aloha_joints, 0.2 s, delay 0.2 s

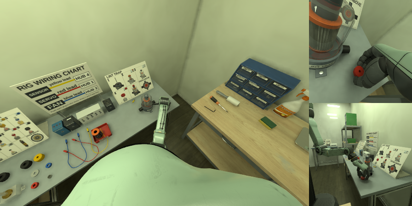R joints 29 18 81 1 -62 -2, 640 -285 23, 0 0 -100, 89 -46 0, 38, tips 19 28 149, 31 86 150, 8 84 150, -13 48 79. Torso joints 745. Camera 100 -25 867, 57 -20 -80, -33 -94 0
[0.508, 0.319, 1.412, 0.022, -1.086, -0.038, 0.33, 0.019, 0.028, 0.149, 0.031, 0.086, 0.150, 0.008, 0.084, 0.150, -0.013, 0.048, 0.079, 0.745]

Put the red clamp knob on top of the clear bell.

[0.508, 0.318, 1.408, 0.021, -1.080, -0.038, 0.15, 0.020, 0.037, 0.147, 0.031, 0.077, 0.149, 0.008, 0.076, 0.148, -0.013, 0.048, 0.077, 0.745]
